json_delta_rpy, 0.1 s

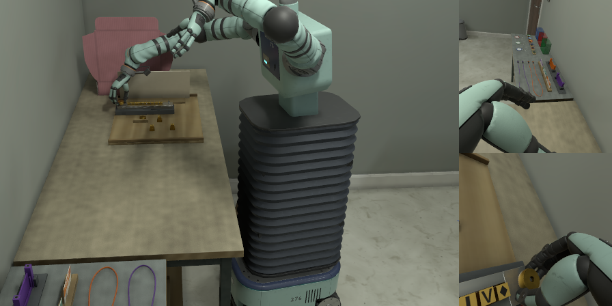R 606 -366 57, -1 0 -100, 90 44 -1, 20, tips 12 21 104, 18 55 105, 3 53 105. L 485 234 458, 76 -17 -63, -2 -97 24, 81, tips 13 10 103, 18 -89 104, 3 -89 105. Base. Camera 718 1663 860, -24 -85 -46, -96 26 2

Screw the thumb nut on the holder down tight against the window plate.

{"right": {"position": {"x": -0.1, "y": 0.3, "z": -0.5}, "rotation": {"roll": 0.0, "pitch": 0.1, "yaw": -10.0}, "grip": 0.05, "thumb": {"thumb_x": 0.0, "thumb_y": 1.2, "thumb_z": -0.6}}}
